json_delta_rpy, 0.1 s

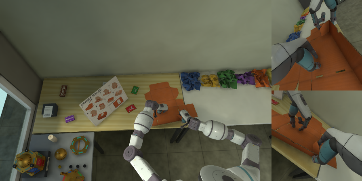R 666 -121 861, 9 0 -100, 100 0 9, 25, tips 21 26 153, 22 88 154, 9 55 93. L 773 34 824, 0 0 -100, -16 99 0, 10, tips 21 -37 153, 23 -80 155, 8 -55 93. Base. Camera 130 401 2578, 47 -8 -88, -20 -98 -1

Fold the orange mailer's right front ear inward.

{"right": {"position": {"x": 0.4, "y": 2.5, "z": -0.9}, "rotation": {"roll": 0.1, "pitch": 0.8, "yaw": 0.0}, "grip": 0.00, "thumb": {"thumb_x": 0.9, "thumb_y": 9.6, "thumb_z": -2.8}, "index": {"index_x": 1.7, "index_y": -8.5, "index_z": -2.8}}, "left": {"grip": 0.13, "thumb": {"thumb_x": 0.0, "thumb_y": 0.0, "thumb_z": 0.9}}}
